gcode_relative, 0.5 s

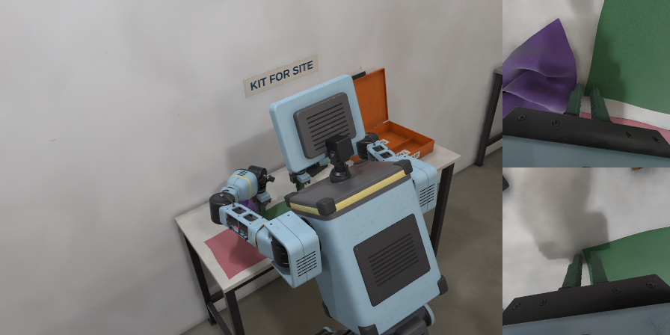R 572 -135 16, 0 0 -100, -100 0 0, 17. L 572 84 16, 0 1 -100, -100 -3 0, 16. Base. Camera -688 669 1213, 75 -34 -56, -49 -86 -13

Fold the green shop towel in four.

T1 G91 G1 X-0.1 Y0.0 Z-4.2
T2 G91 G1 X0.1 Y0.2 Z-4.6
